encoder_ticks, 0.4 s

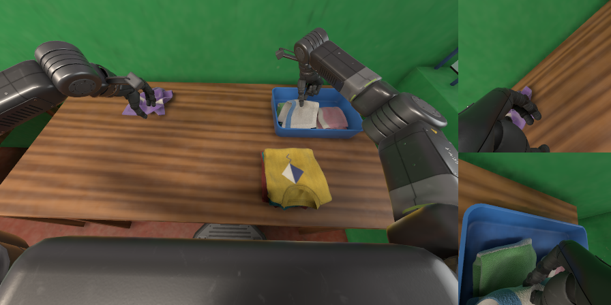R joints 78 27 -71 59 49 -98 61, 596 -278 99, -39 0 -92, 71 -63 -30, 0, tips 4 35 123, 23 44 123, 7 52 127, -11 43 56, -22 42 51. L joints 80 70 -73 123 62 -72 49, 455 273 190, 0 0 -100, -99 11 0, 37, tips 15 -21 124, 24 -73 125, 6 -73 125, -10 -40 66, -22 -39 60. Torso joints 292. Base. Camera 81 2 566, 50 1 -87, 2 -100 0
2931,2354,1245,2717,2608,933,2747,0,4,35,123,23,44,123,7,52,127,-11,43,56,-22,42,51,2956,2840,1222,3443,2754,1233,2606,37,15,-21,124,24,-73,125,6,-73,125,-10,-40,66,-22,-39,60,292,0,0,2048

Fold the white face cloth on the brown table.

2939,2296,1242,2578,2605,995,2665,0,19,72,107,17,31,116,4,31,114,-11,43,55,-22,42,51,2956,2840,1222,3443,2754,1233,2606,37,15,-21,124,24,-72,125,6,-73,125,-10,-40,66,-21,-39,59,292,0,0,2048
